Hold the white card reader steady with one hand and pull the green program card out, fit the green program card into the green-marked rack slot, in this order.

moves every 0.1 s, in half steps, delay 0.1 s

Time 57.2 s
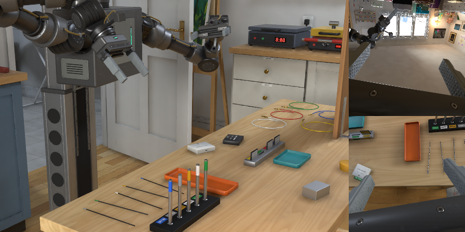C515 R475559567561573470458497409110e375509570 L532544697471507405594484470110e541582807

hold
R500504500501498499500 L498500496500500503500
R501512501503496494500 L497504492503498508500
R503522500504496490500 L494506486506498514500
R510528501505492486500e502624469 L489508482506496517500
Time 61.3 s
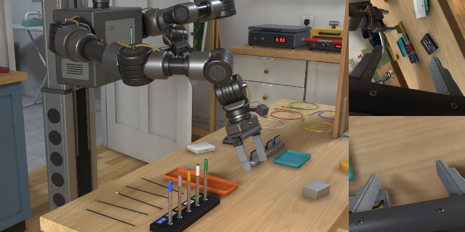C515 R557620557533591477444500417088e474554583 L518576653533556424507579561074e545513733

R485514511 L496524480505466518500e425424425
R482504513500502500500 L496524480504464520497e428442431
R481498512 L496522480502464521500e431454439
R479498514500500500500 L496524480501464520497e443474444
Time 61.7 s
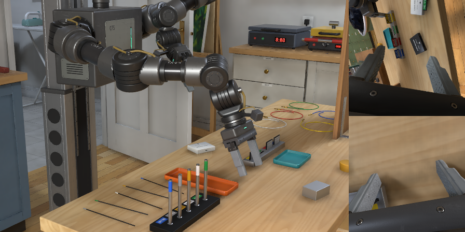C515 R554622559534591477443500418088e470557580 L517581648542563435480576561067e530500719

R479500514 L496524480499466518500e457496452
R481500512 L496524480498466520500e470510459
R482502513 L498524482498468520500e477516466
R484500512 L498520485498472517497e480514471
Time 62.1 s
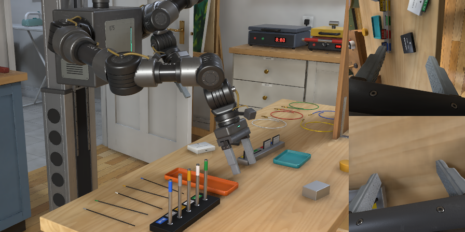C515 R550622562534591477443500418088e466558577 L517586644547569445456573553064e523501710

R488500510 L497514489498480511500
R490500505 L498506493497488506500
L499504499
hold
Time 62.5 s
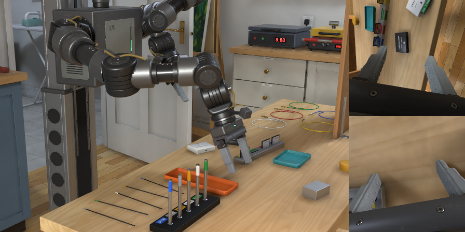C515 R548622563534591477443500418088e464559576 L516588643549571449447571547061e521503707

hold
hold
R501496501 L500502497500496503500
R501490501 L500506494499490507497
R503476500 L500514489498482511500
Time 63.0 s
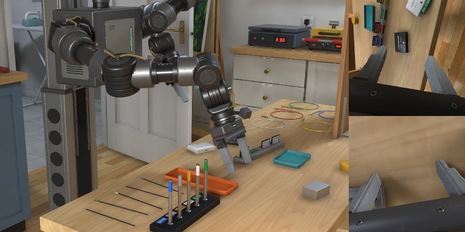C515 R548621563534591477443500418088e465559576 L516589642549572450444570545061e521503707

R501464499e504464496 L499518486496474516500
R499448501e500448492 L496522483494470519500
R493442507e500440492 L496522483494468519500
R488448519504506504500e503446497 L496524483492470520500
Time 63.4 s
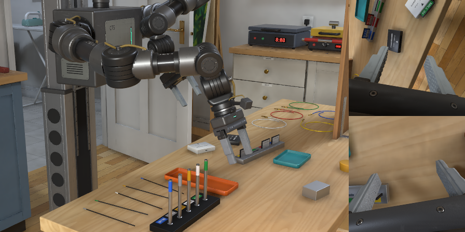C515 R548612564534591477443500418088e465550575 L516593639549576457428563530058e519508703

R484460523509510508500e513450507 L496522480491470519500e500518492
R481472529512514511500e517456511 L499522480490470520497e497526486
R479480535512514514500e516456512 L499524480490470520500e500520492
R475486542513514512500e513454512 L498524479491470522497e502532489
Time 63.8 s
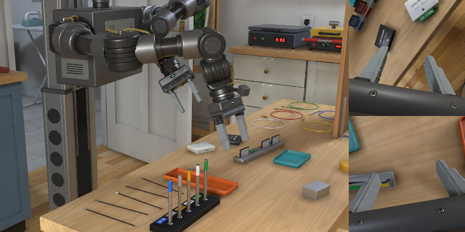C515 R544606569526595481436502423088e467541576 L516598635546580462416553509055e519513700

R472490545513516512500e512456511 L498524479490470520500
R469494548513516512500e507458510 L498524482488470522500
R470498554513516512500e509462511 L498522479487472523500
R467502559512514514500e509470511 L499524477487472523500
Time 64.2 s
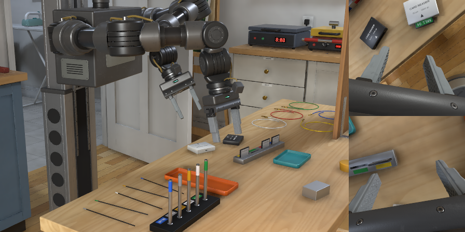C515 R538604579516598487428503431088e468532578 L515603630541584465409539487055e520520698

R469506561512514514500e509474511 L502522477487474520500
R467512559513514512500e507476510 L499524477487474520500
R467518559513516512500e503474508 L500524476485474522500
R467522559515516514500e509482511 L500524476484474523500
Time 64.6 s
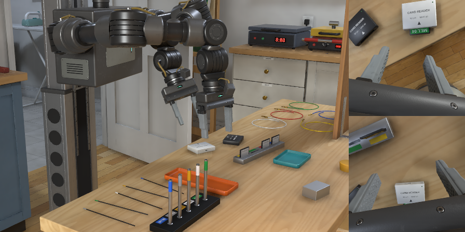C515 R531607591507600494421502439088e470527580 L515608625535587464409523466055e521526698

R470526556513514512500e509486511 L502524474484474523500
R474532552512512511500e507490510 L500524473484476523500
R476536543509510508500e507498507 L500524473485478522500e514548508
R484530529506506505500e507502504 L503522473489486515500e506550503
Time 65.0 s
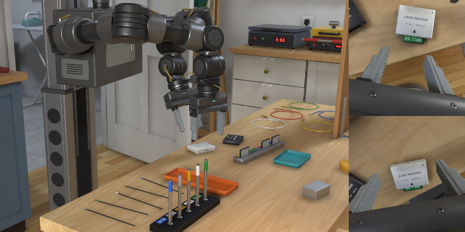C515 R526613602499600501416500447088e471525582 L516613620527588460414504449055e524535699

R491522516e503500503 L505522477e501538496
Re500502500 L502514486
R497502503
hold
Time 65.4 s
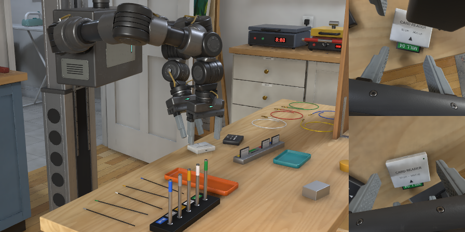C515 R524616604498600503415500447088e472525582 L516616617526588459415500447055e524540698

hold
hold
R500506500500500500497 L501502499
R497512500500500500493 L500506497500498500497
R496518502 L500514494
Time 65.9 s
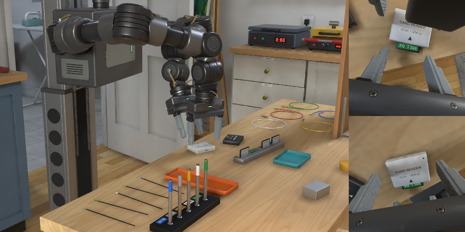C515 R524617604498600503415500447081e472526582 L516616617526587459415500447055e523540698

R496524502 L501518493
R497526503 L502518491
R499522501 L504516493e501522499
R501516501 L504514493e500528500
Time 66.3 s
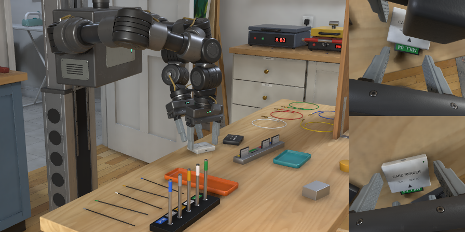C515 R524621604498600503415500447081e472529582 L517620615526588459415500447052e522543697

R500510500500500500477 L504514496e501524501
L503510497
L501506499
hold
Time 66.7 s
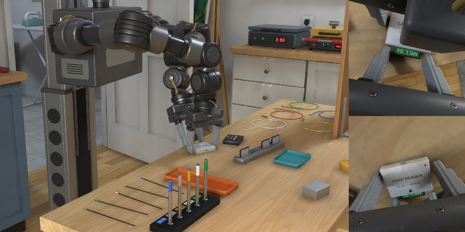C515 R524623604498600503415500447081e473530582 L517622614526588459415500447052e522547697

hold
hold
hold
hold
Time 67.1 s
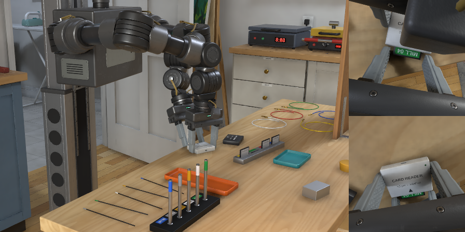C515 R524623604498600503415500447069e473530582 L517622614526587459415500447052e522547697

hold
hold
L500500500500500500476
hold
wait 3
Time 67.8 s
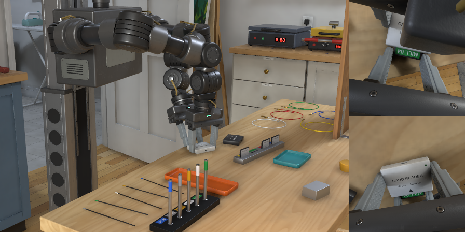C515 R523623604498600503415500447069e472530582 L517622614526587459415500447043e522547697

hold
L499498501
L496498504
L492500509
L489500515
L485500522
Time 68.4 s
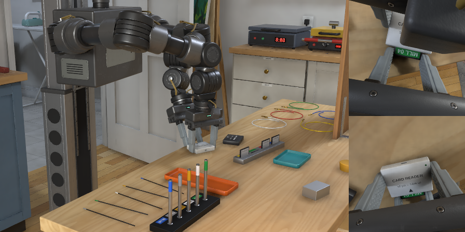C515 R523623605497600503415500447069e473530582 L517622615527587459416500446042e523547698

R504500496499500499500 L483500528
L480498531
L481492529
L487490523
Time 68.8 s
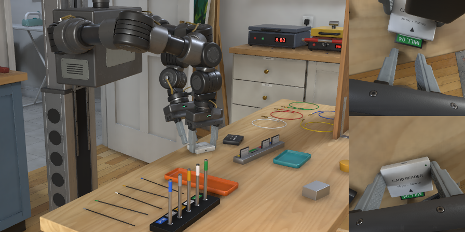C515 R524623604498600503415500447069e473530582 L514622620526587459415500447028e525547700

L492494512
hold
hold
L500500500500500500525
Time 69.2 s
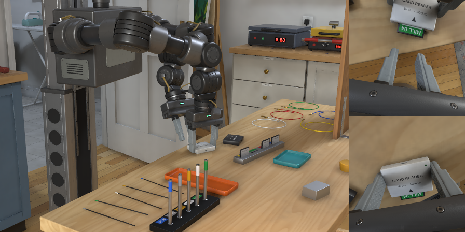C515 R524623604498600503415500447069e473530582 L512621622526587459415500447028e526546700

hold
hold
hold
hold
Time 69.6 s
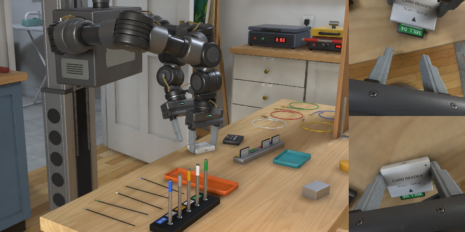C515 R524623604498600503415500447069e473530582 L512621622526587459415500447053e526546700

hold
hold
L503500497
L505502491
L509504484
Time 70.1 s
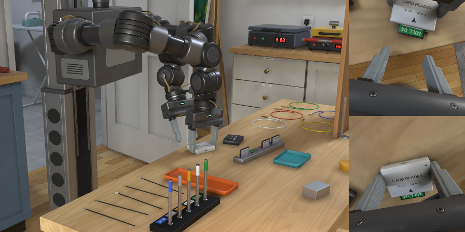C515 R524623604498600503415500447069e473530582 L513621621526587459415500447053e525547700

L513504480
L515504478
L513504480
L512504481
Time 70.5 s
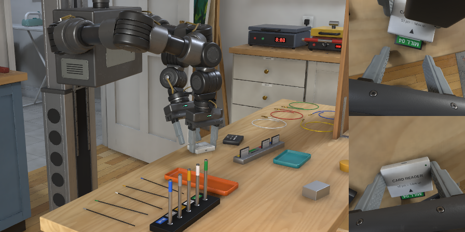C515 R524623604498600503415500447069e473530582 L516622617526587459415500447053e524547698

L509502484
L508502488
L505502491
hold
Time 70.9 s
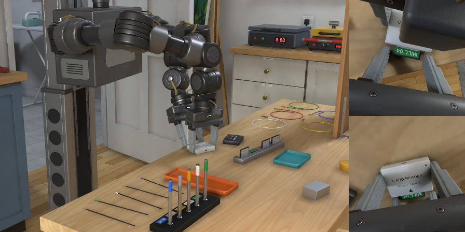C515 R524623604498600503415500447069e473530582 L517623614526587459415500447053e522548697

L501500499
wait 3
L500498500500502500475
hold
L500500500500500500500
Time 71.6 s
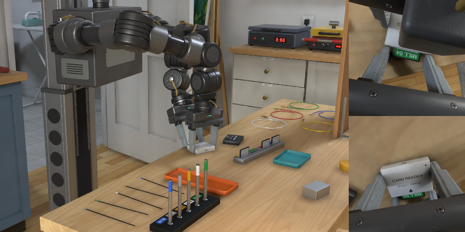C515 R524623604498600503415500447069e473530582 L517622614526587459415500447053e522548697

hold
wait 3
L500500500
L500500503
hold
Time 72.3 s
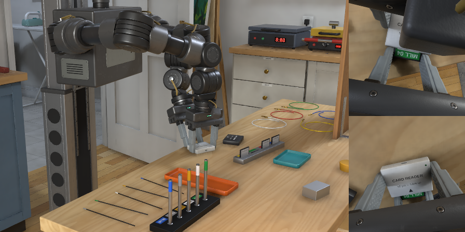C515 R524623604498600503415500447069e473530582 L517622614526587459415500447042e522548697

L497500506
L495500509
L493500510
L492500512
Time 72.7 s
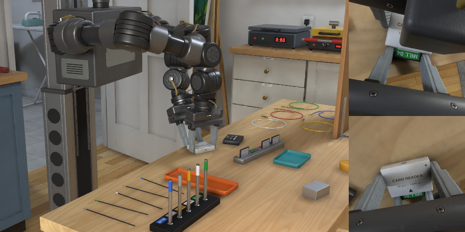C515 R523623605497600503415500447069e473530582 L517622615526587458415500447043e523548698

L491500513
L492500512
L497500506
hold
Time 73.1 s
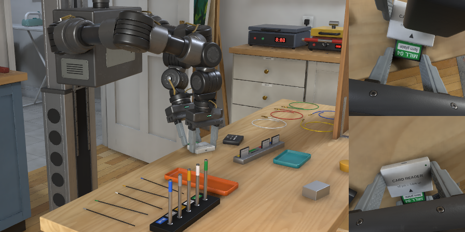C515 R524623604498600503415500447069e473530582 L516622617526587459415500447042e524548698

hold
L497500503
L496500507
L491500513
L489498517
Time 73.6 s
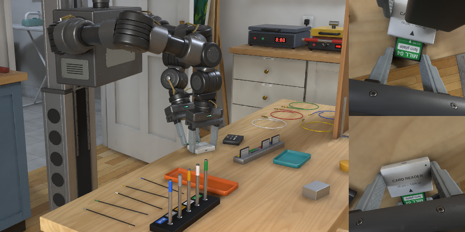C515 R524623604498600503415500447069e473530582 L515622618526587459415500447042e524548699

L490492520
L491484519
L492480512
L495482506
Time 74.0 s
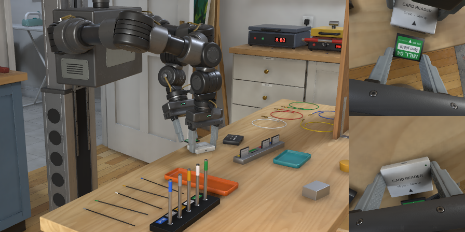C515 R524623604498600503415500447069e473530582 L513620621526587459415500447042e526547700

L499488501
hold
hold
hold
R500500500500500500513 L509490508500504497500
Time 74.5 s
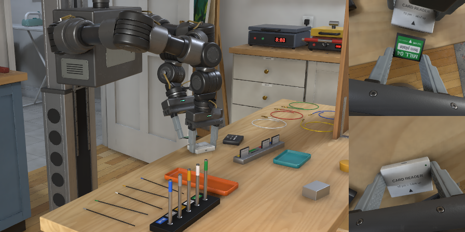C515 R524623604498600503415500447069e473530582 L513618622526587459415500447043e526546700

L519480515503510494500e518476513
L532468524505518488500e525464520
R500498500 L538464527506526484500e528460529
R500486500 L539464520508530480500
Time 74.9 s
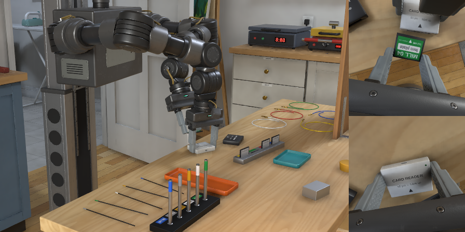C515 R524623604498600503415500447069e473530582 L518613626527587458410508457043e531540705

R499468499 L536468511508530477500
R495442490 L530474503506530476500
R489422479e474432495 L527480497506530476500
R479414464e464426492 L524484492507530474500
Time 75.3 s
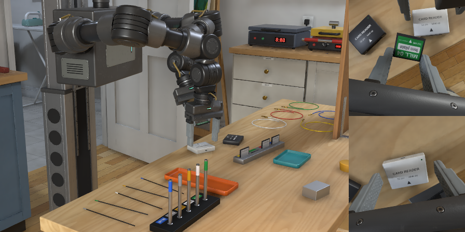C515 R523613602498600503415500447082e470522581 L525607627532584456406525479043e533534707

R470418450499500499500 L524486489506530473500
R460430434493500496500 L525486485506530473500
R454442423487500491500 L525488482506528473500
R450454419482500487500 L525490479507526471500
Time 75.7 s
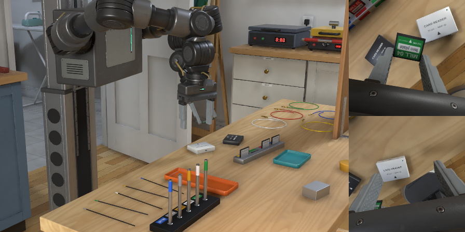C515 R515598589502600498415501447082e457512575 L530605624538579453410543500043e532530707

R447462419482500487500e415474465 L525490479506526470500
R443468417481500488500e415468474 L525492479506526470500
R439470416483502489500e411474475 L526494478507526469500
R437472420485502489500e408490473 L526494478509524470500
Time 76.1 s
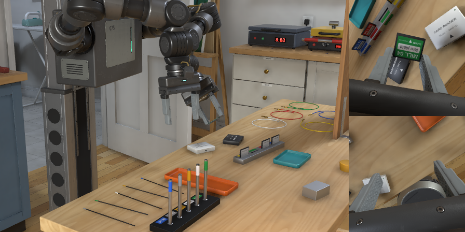C515 R504591572511598486415502447082e439507569 L535603619545573449423561518043e530528705

R434476421485500489500e404504471 L526494475507522469500
R435480423487500491500 L524494474507522469500
R439482430488500492500 L525494476510522468500e493510490
R453484448490500493500 L526494478511522467500e500524494
